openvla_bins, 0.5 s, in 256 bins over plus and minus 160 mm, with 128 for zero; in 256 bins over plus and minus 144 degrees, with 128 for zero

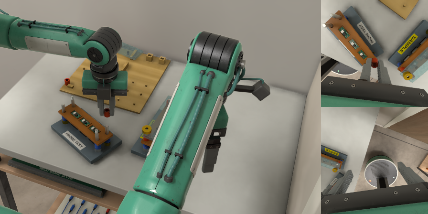R 79 70 836, -5 73 68, 15 68 -72, 110. L -144 9 1141, -4 73 68, 100 3 3, 16. Base. Camera 917, 5 -73 -68

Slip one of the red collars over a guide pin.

128 128 128 128 128 128 255 127 144 126 128 128 128 26 128 128 128
